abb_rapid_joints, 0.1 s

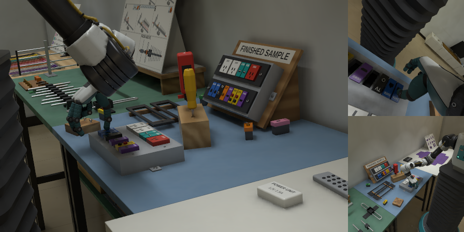R joints -4 35 109 73 -105 -91, 286 -290 65, 0 -1 -100, -35 94 -1, 55, tips 16 12 124, 24 81 125, 6 82 125, -10 41 64, -21 39 58. Torso joints 443. Base. Camera -1195 -470 455, 97 -2 -25, -5 -99 -10
MoveAbsJ [-3.9,34.9,108.6,72.9,-104.9,-91.2], vmax, fine, tool0;
g_MoveTo 55.1;
Set_thumb [15.8,11.6,124.0];
Set_index [23.6,81.5,125.3];
Set_middle [6.0,82.0,125.3];
Set_ring [-9.8,41.3,64.5];
Set_little [-21.2,39.0,58.0];
Set_torso [443.2];
Set_base [0.0,0.0,0.0];

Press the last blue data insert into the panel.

MoveAbsJ [-3.8,33.6,105.8,71.6,-104.6,-93.8], vmax, fine, tool0;
g_MoveTo 55.6;
Set_thumb [15.4,11.3,124.3];
Set_index [23.5,82.4,125.3];
Set_middle [6.0,82.3,125.3];
Set_ring [-9.8,40.3,65.5];
Set_little [-21.6,39.1,59.5];
Set_base [-0.2,0.1,0.0];
